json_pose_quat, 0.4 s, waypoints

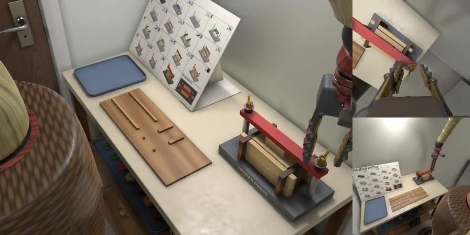R 642 -148 166, 0 1 -100, 74 -67 0, 48. Camera 140 -510 732, 32 69 -66, 91 -42 0
{"arm": {"position": [0.642, -0.148, 0.166], "rotation": [0.004, -0.914, -0.406, -0.003], "gripper": 0.048}}

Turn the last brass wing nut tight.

{"arm": {"position": [0.641, -0.148, 0.166], "rotation": [0.000, -0.653, -0.758, -0.006]}}
